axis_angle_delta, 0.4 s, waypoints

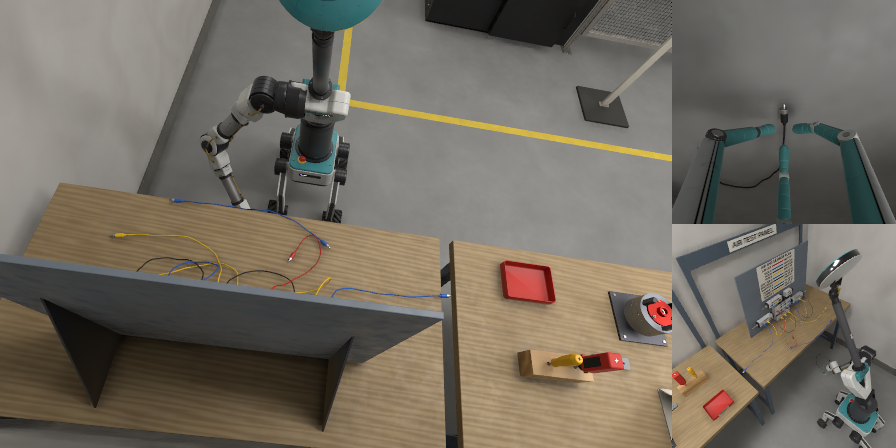R 536 -345 52, 33 -7 -94, 65 74 17, 30, tips 0 -22 200, 19 11 200, -18 11 199. Base. Camera 1214 26 1964, -45 7 -89, -10 99 13

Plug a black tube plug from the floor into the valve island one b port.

position: -0.2 0.2 -3.8; rotation: -0.26 -0.24 0.93 0.5; gripper: 3.1; index: -0.1 -0.1 0.0; middle: -0.1 0.1 0.0
base: 0.0 0.0 0.0
